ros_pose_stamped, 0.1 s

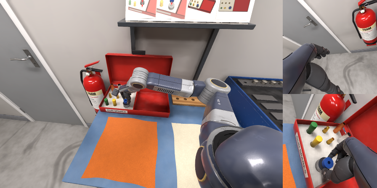R 537 -126 917, 0 0 -100, 97 25 0, 16, tips 16 26 124, 15 69 126, 7 45 69, -10 41 62, -22 40 56. L 494 320 1177, 0 0 -100, -100 0 0, 96, tips 15 12 123, 21 -106 124, 4 -106 125, -13 -107 122, -28 -104 102. Base. Head -24 42. Camera 110 -34 1357, 68 -30 -67, -41 -91 0
right_pose: {position: {x: 0.5366, y: -0.1264, z: 0.9170}, orientation: {x: 0.612, y: 0.791, z: -0.001, w: 0.001}}
right_gripper: {position: 0.0161}
right_thumb: {thumb_x: 0.0158, thumb_y: 0.0258, thumb_z: 0.1243}
right_index: {index_x: 0.0145, index_y: 0.0687, index_z: 0.1255}
right_middle: {middle_x: 0.0066, middle_y: 0.0452, middle_z: 0.0692}
right_ring: {ring_x: -0.0095, ring_y: 0.0413, ring_z: 0.0621}
right_little: {little_x: -0.0216, little_y: 0.0404, little_z: 0.0557}
left_pose: {position: {x: 0.4944, y: 0.3204, z: 1.1775}, orientation: {x: 0.707, y: -0.707, z: -0.001, w: 0.001}}
left_gripper: {position: 0.0960}
left_thumb: {thumb_x: 0.0150, thumb_y: 0.0120, thumb_z: 0.1231}
left_index: {index_x: 0.0211, index_y: -0.1057, index_z: 0.1242}
left_middle: {middle_x: 0.0040, middle_y: -0.1062, middle_z: 0.1253}
left_ring: {ring_x: -0.0125, ring_y: -0.1069, ring_z: 0.1215}
left_little: {little_x: -0.0281, little_y: -0.1044, little_z: 0.1022}
base: {forward: 0.0000, left: 0.0000, turn_left: 0.000}
head: {pan: -0.418, tilt: 0.734}

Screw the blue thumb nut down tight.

right_pose: {position: {x: 0.5365, y: -0.1261, z: 0.9172}, orientation: {x: 0.612, y: 0.791, z: -0.001, w: 0.001}}
right_gripper: {position: 0.0201}
right_thumb: {thumb_x: 0.0087, thumb_y: 0.0237, thumb_z: 0.1243}
right_index: {index_x: 0.0210, index_y: 0.0701, index_z: 0.1255}
right_middle: {middle_x: 0.0066, middle_y: 0.0452, middle_z: 0.0683}
right_ring: {ring_x: -0.0096, ring_y: 0.0413, ring_z: 0.0622}
right_little: {little_x: -0.0212, little_y: 0.0405, little_z: 0.0553}
left_pose: {position: {x: 0.4944, y: 0.3205, z: 1.1774}, orientation: {x: 0.707, y: -0.707, z: -0.001, w: 0.001}}
base: {forward: 0.0001, left: 0.0000, turn_left: 0.000}
